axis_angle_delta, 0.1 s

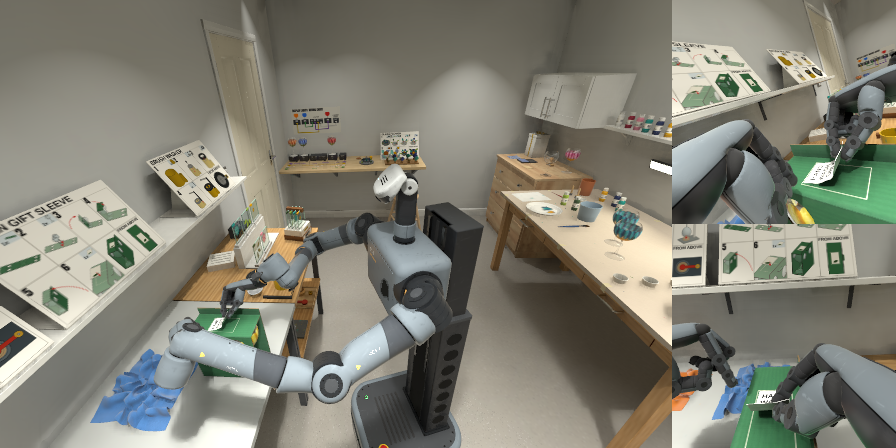R 635 -63 247, 45 48 -75, 81 -58 11, 0, tips 17 41 123, 24 52 124, 6 45 66, -13 43 59. L 705 5 251, -13 -56 -82, -46 76 -45, 0, tips 24 -44 81, 23 -47 124, 6 -44 75, -13 -40 67. Base. Camera 397 683 924, -17 -86 -48, -97 23 -6

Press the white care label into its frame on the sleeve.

right position: 0.0 0.0 0.0; thumb: 0.2 0.4 -0.1; index: 0.0 -0.4 -0.2; middle: 0.0 0.0 0.0; ring: 0.0 0.0 0.0
left position: -0.2 -1.2 -0.2; rotation: 0.00 0.00 1.00 2.5; thumb: 0.0 0.1 0.0; index: 0.0 0.1 0.0; middle: 0.0 0.0 0.0; ring: 0.0 0.0 0.0
base: 0.0 0.0 0.0
